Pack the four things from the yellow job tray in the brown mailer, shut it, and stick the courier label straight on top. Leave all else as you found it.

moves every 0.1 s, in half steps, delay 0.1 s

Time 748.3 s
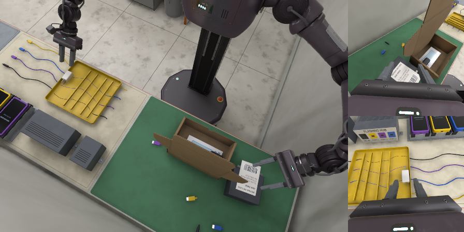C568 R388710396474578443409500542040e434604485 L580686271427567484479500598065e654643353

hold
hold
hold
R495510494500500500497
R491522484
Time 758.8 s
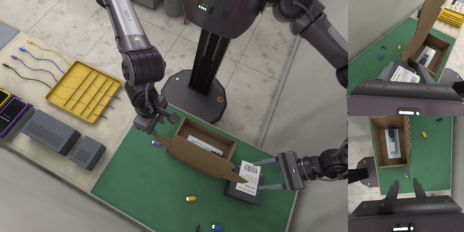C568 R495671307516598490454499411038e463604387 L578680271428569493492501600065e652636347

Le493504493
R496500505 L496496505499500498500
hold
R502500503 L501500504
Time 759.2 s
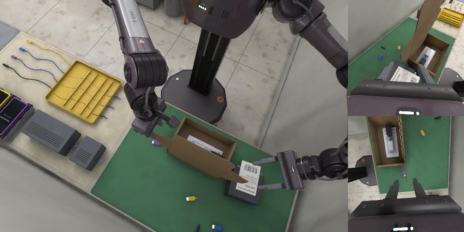C568 R493671306515598491453499412038e468602385 L577679271428569493492502600065e651636347

L501500504
hold
hold
L499496506
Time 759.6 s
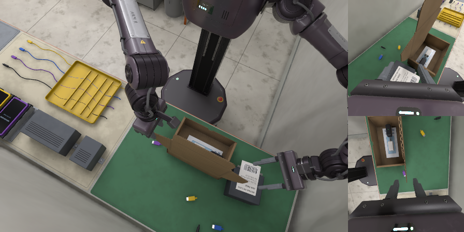C568 R494671306515598491454499411038e468602385 L577680271428569493492501600065e651636347

R500500507 L499496506
R500500507
R499500506
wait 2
R501514502500500500492 L487508507500506500500e484504484
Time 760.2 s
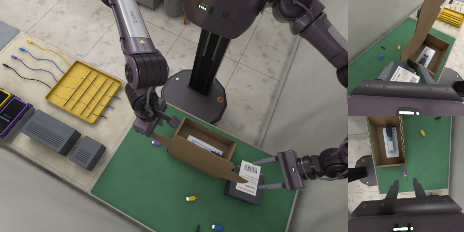C568 R494671306515598491454498411038e467602385 L577679272428569493492502600065e652636347

R503530500e513504493 L474520509500512500500e475504476
R504542499e513504493 L467526506500514500500e467504472
R506544501e513508491 L466528507500516500500e464502467
R507538503e514508492 L467528509500516500500e464500474
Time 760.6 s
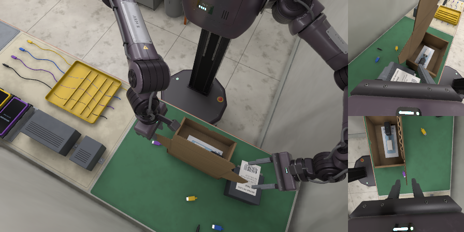C568 R494677305515598491454499411030e468603385 L573683272428569499499501600065e648636344

R504528502e513504493 L471526508500514500500e466500473
R502514503 L476522508500512500500e468498476
L480518507499510498500e472496478
L486508505e479498485
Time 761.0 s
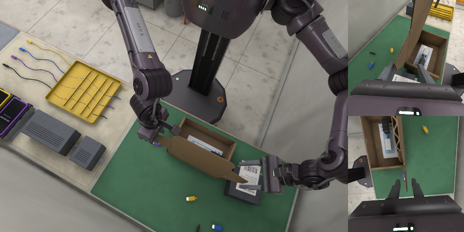C568 R496683305515599491454499411030e469603385 L567689273428569506510501600065e642636339

Le487502492
hold
hold
hold
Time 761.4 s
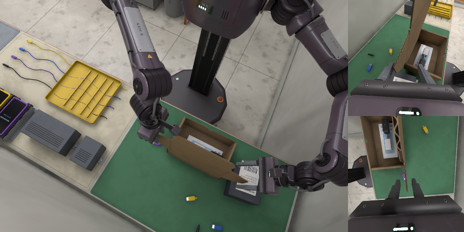C568 R496683305515598491454499411030e469603385 L565691273429569509513501599065e641635338

hold
hold
R498498504
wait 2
R500498503500500500470 L499498506500500500460
L499498506500500500460
L500498503500500500460
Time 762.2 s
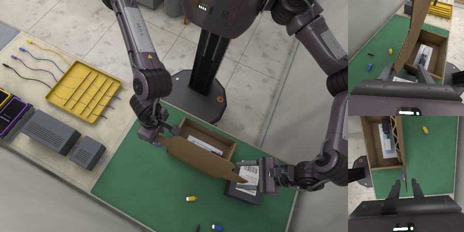C568 R496683304515598491454499411030e469603384 L565691273429569509513501599065e641636338

R499500506
L499498506500500500460
L499498506500500500460
hold
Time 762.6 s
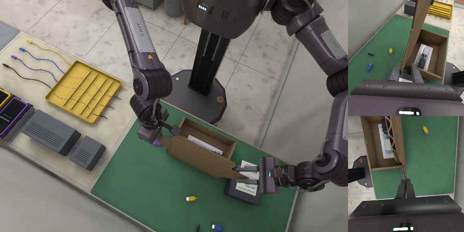C568 R496683305515598491454499411002e469603384 L565691273429569509513501599025e641636338

hold
hold
hold
hold
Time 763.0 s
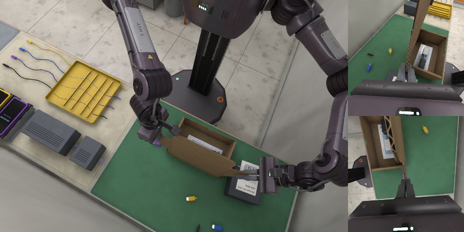C568 R496683305515598491454499411002e469603384 L565691273429569509513501599003e640636338

hold
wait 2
R501500509500508500500 L499498506500492500500
R504500512500518500500 L500500507498484501500
R509500516500526500500 L501500512498478501500
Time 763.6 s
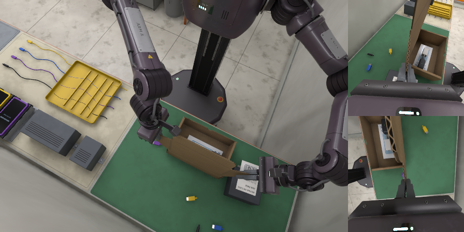C568 R496683305515598491451499413002e468603385 L565691273428569508512501599003e642636338

R510500517499532498500 L499500513500474500500
R512500516499536498500 L499500513500472500500
R512500513499538498500 L498500514500472500500
R512500513499536498500 L498500514500474500500
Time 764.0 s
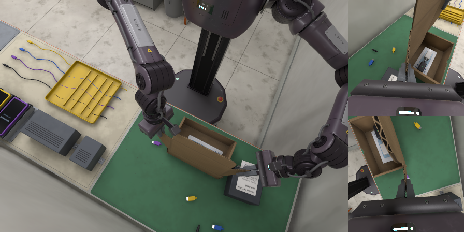C568 R498683308512598487432498426002e464604387 L565691275428569494493502600003e651635346

R513500511500536500500e502502499 L498500514500474500500
R514500509500536500500e507490500 L498500514500474500500
R515500511497536500500 L496500515498474501500
R515500511497536500500 L496500515498474501500
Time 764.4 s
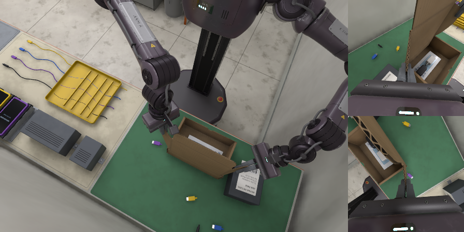C568 R500684310508598483415498448002e462604388 L564691278430568479473502596003e658631353

R516500508497536500500e513496493 L496500515500474503500
R516500508497536500500e519488492 L493500515500476503500
R516500508498536501500e520494490 L493500515500476503500
R517500507499536498500e522494489 L493500515500476503500
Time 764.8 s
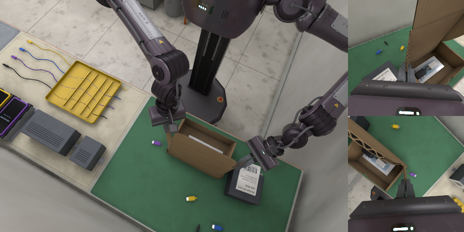C568 R503684311503598479404497473002e463603388 L564691280435567464454503589002e662627357

R516502506497534500500e525490490 L492500513500476503500
R517502507496534501500e522496489 L493500515498476504500
R519504506493534500500e519502489 L493502515496476505500
R519504506491534501500e523494491 L492502516494476505500
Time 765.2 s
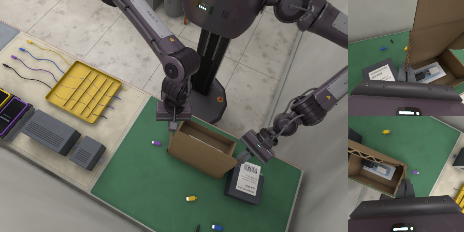C568 R507684312497597476400497501002e466601387 L563692282442565450437503577002e663625359

R519504509491534501500e526490491 L492504516493476507500
R517506507488534501500e525498490 L489504515493474507500
R519506506488532501500 L487504517493470510500
R517508507484530502500 L487506517489472513500
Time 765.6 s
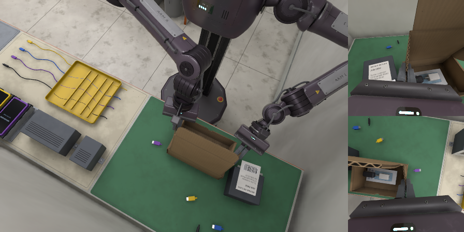C568 R511685313489595471404497528002e469600385 L562693285451559435422503562002e663626359

R518512512480528502500 L488508518486476515500
R518516514476522508500 L492512520481482518500
R517520517473514510500e529498489 L495516521478488518500
R515524521469506512500e537488490 L500518520473494517500
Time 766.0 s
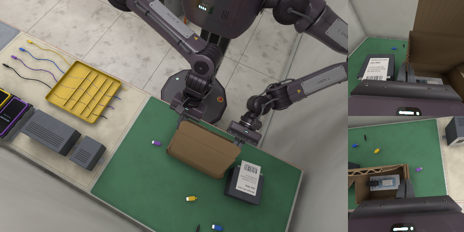C568 R515688315479589460412500548002e473601383 L561695288460545420410499544003e661634358

R511526522469500515500e543494488 L503520518470500517500
R508528521468496518500 L504522516469504515500
R507530520471496518500 L505522514469504512500
R504526516476496518500 L503520510473504510500e476548505
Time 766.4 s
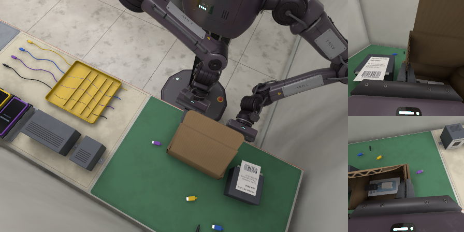C568 R517693319469575441413503549002e481600381 L562699291458521412409497542003e657649359

R504520512481496514500 L501516509477504506500
R500512507490498507500 L497508507488504504500
R501504504 L496502505496502501500
hold
